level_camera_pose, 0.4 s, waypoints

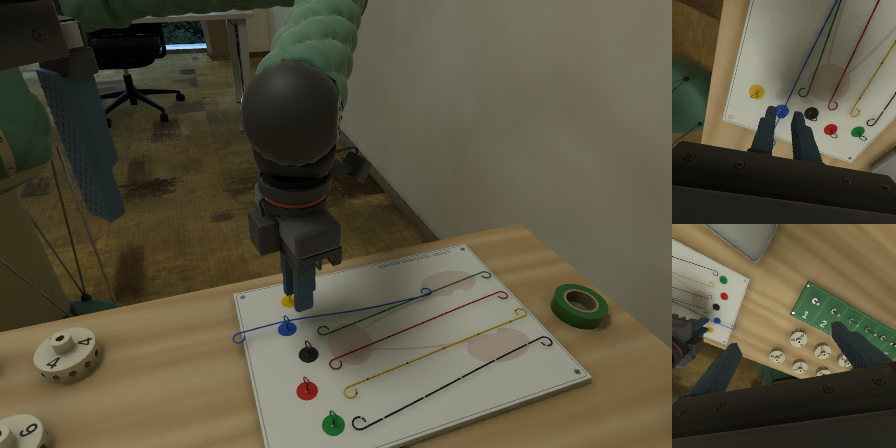R -152 117 143, 0 100 0, -52 0 -86, 110. L -39 345 363, -2 100 -1, 48 0 -88, 20. Camera 407, 1 57 82, 100 -1 0
R462529286500600500448500414110 L490586341498600499548500412020

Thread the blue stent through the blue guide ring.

L491568341485598492548500412020
